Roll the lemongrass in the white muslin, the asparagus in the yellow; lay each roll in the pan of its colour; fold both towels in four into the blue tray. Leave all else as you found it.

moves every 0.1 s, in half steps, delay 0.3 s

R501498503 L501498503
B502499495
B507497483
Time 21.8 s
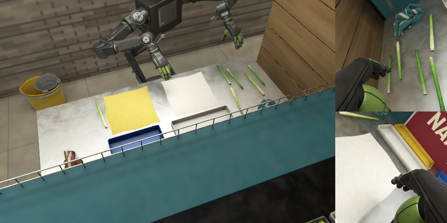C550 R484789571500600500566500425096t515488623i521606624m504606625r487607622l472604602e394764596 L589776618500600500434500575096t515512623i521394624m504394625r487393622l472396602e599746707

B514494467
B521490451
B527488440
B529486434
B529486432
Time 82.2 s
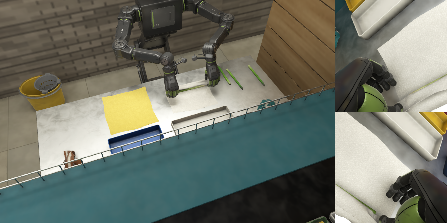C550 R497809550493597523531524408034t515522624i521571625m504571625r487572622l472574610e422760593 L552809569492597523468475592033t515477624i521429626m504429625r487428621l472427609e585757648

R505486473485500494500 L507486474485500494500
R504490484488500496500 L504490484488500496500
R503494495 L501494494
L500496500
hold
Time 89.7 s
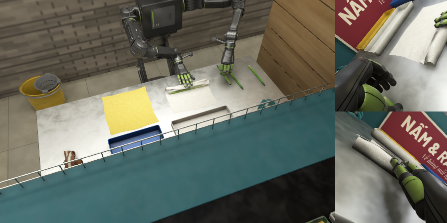C550 R520832585512588455524453415031t556604575i527645596m504654602r482646596l460624583e449764596 L578808588496598483527517595033t515477624i521429626m504429625r487428621l472427609e609746689

hold
hold
Rl500499502
hold
hold
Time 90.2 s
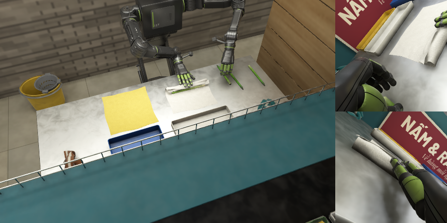C550 R520831585512589455525454415030t556604575i527643597m504654602r482645597l460623584e449763596 L578808588496598483527517595033t515477624i521429626m504429625r487428621l472427609e609746689

hold
hold
R499500497
R501500494
R502500492
R500500491
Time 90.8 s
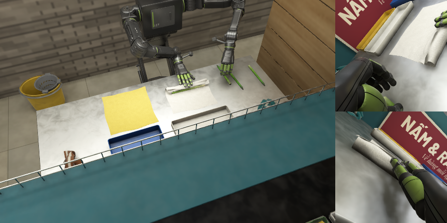C550 R520831585512589455525454415030t556604575i527643597m504654602r482645597l460623585e449763596 L578808588496598483527517595033t515477624i521429626m504429625r487428621l472427609e609746689

R500500491
R500500491
R500500491l500497503
R500498491l500499501
R502498492l500500499
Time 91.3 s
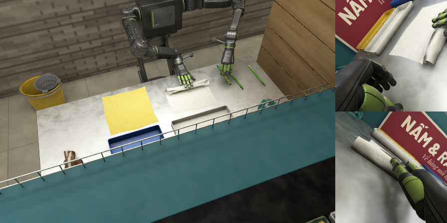C550 R520831583512588455525453415030t556604575i527643597m504654602r482645597l460624584e449763596 L578808588496598483527517595033t515477624i521429626m504429625r487428621l472427609e609746689

R501500494l500501498
R499500493l500501499
R499502493
R500502491
R502502492
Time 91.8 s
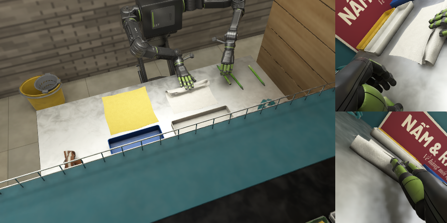C550 R521832581512589455524454415030t556604575i527643597m504654602r482645597l460622585e448763596 L578808588496598483527517595033t515477624i521429626m504429625r487428621l472427609e609746689

R500500491
R499500493
R499500493
R500502491
R500502491
